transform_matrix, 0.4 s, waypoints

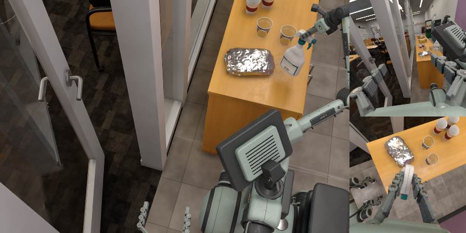R 26 -721 1104, 36 -24 -90, -56 -83 0, 23. L 383 205 1220, 13 -99 -7, -99 -14 4, 116. Camera 265 523 2387, 14 -47 -87, -96 -28 0
right matrix: 0.747 -0.556 0.364 0.026 -0.502 -0.831 -0.239 -0.721 0.436 -0.004 -0.900 1.104; gripper: 0.023
left matrix: 0.053 -0.990 0.134 0.383 -0.063 -0.137 -0.989 0.205 0.997 0.044 -0.070 1.220; gripper: 0.116

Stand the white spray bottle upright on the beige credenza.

right matrix: 0.742 -0.566 0.361 0.007 -0.511 -0.825 -0.242 -0.735 0.434 -0.005 -0.901 1.042; gripper: 0.000
left matrix: 0.054 -0.989 0.134 0.383 -0.063 -0.138 -0.988 0.205 0.997 0.045 -0.070 1.219
